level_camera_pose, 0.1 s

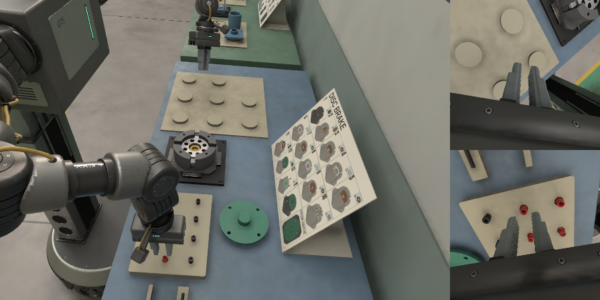R -105 703 366, 0 100 0, -100 0 4, 20. L -42 583 1026, -2 90 -44, -74 -30 -60, 12. Base. Camera 769, 4 70 71, 100 -6 0
R474676342500600500400500504020 L489646507498590456426470440012 B500500500

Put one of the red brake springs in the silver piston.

R474676341500600500400500504021 L489646506
